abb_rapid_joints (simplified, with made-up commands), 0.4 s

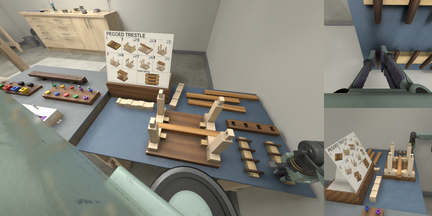R joints 102 93 -91 119 -106 86 -93, 569 -357 34, 11 -29 -95, 93 36 0, 11. Torso joints 607. Base. Head 31 49. Camera 223 41 574, 56 34 -75, 52 -85 0
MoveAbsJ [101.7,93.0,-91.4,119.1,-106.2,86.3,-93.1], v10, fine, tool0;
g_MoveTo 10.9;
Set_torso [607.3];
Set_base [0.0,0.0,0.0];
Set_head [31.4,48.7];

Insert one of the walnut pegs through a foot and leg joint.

MoveAbsJ [101.7,95.4,-87.9,119.1,-102.3,88.2,-93.4], v80, fine, tool0;
g_MoveTo 0.0;
